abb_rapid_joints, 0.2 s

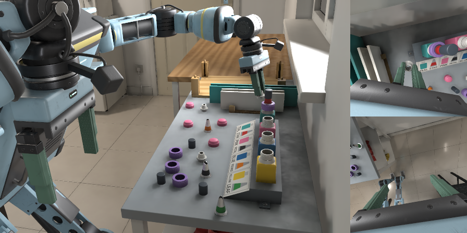R joints 134 72 -72 132 115 -110 65, 340 -314 271, 0 0 -100, 0 -100 0, 110. L joints 122 62 -93 85 93 -75 -5, 592 421 121, 22 -11 -97, -45 -89 0, 18. Torso joints 371. Base. Camera 581 -666 515, -23 88 -41, 97 23 -5
T_ROB_R: MoveAbsJ [133.6,72.1,-72.0,131.5,115.2,-109.8,64.7], vmax, fine, tool0;
T_ROB_R: g_MoveTo 110.0;
T_ROB_L: MoveAbsJ [122.1,62.4,-93.4,84.7,92.6,-74.9,-5.0], vmax, fine, tool0;
T_ROB_L: g_MoveTo 18.0;
Set_torso [371.5];
Set_base [0.0,0.0,0.0];

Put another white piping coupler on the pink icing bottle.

T_ROB_L: MoveAbsJ [124.0,61.8,-92.3,93.2,90.2,-77.7,10.7], vmax, fine, tool0;
T_ROB_L: g_MoveTo 12.1;
